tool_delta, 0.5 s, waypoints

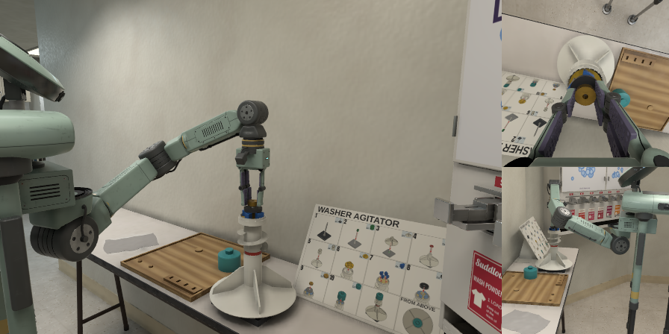R 6 241 937, 0 100 0, -89 0 45, 30. Base. Camera 1305, 0 16 99, 100 0 0

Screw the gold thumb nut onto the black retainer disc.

R500500501500500621489
